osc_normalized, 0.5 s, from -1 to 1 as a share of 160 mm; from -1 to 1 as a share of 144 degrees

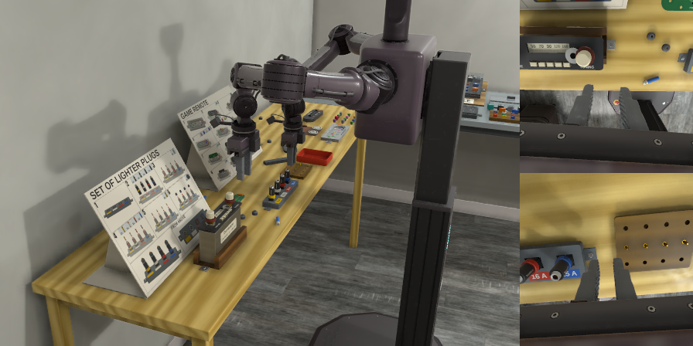R 415 -178 875, 0 0 -100, 1 -100 0, 17. L 400 278 1009, 0 0 -100, -6 -100 0, 32. Base. Camera -217 1651 1661, 35 -85 -40, -92 -39 1

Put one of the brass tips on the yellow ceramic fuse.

[0.021, -0.175, -0.282, 0.000, 0.000, 0.000, 0.70, 0.001, -0.003, 0.001, 0.000, 0.000, 0.000, 0.43, 0.000, 0.000, 0.000]
